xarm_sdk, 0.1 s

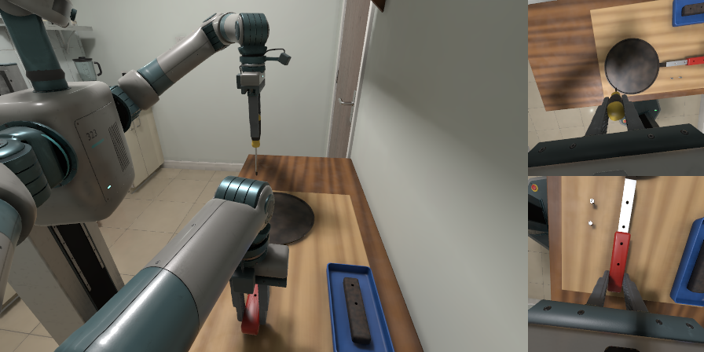R 456 -339 45, 0 0 -100, 96 -27 0, 31. L 510 80 265, 0 0 -100, -24 -97 0, 29. Base. Camera 455 -623 505, 9 87 -49, 99 -12 -2
right.set_servo_cartesian([456.4, -339.3, 45.3, -179.9, 0.1, 74.4])
right.set_gripper_position(208)
left.set_servo_cartesian([509.6, 79.6, 265.1, -179.9, 0.2, -13.7])
left.set_gripper_position(190)
base.move(0.0, 0.0, 0.0)

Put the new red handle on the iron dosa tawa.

right.set_servo_cartesian([459.1, -329.1, 46.1, -180.0, 0.1, 74.3])
right.set_gripper_position(141)
left.set_servo_cartesian([509.3, 79.4, 265.5, -179.9, 0.2, -13.7])
left.set_gripper_position(1)
base.move(-0.1, -0.1, 0.0)
